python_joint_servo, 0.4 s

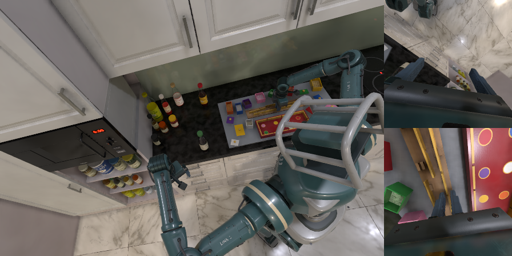R joints -59 128 29 102 104 -52 -27, 438 -340 43, 0 1 -100, -88 47 0, 14. L joints 5 111 14 108 116 -101 23, 336 421 317, 0 0 -100, 0 100 0, 110. Torso joints 381. Base. Camera -18 378 1118, 55 -17 -82, -57 -80 -21
right.servo_j([-1.036, 2.240, 0.514, 1.783, 1.820, -0.915, -0.464])
right.gripper.move(0.014)
left.servo_j([0.092, 1.936, 0.249, 1.890, 2.033, -1.763, 0.394])
left.gripper.move(0.110)
torso.move(0.381)
base.move(0.000, 0.000, 0.000)

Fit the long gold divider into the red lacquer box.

right.servo_j([-1.037, 2.240, 0.513, 1.785, 1.818, -0.912, -0.461])
right.gripper.move(0.000)
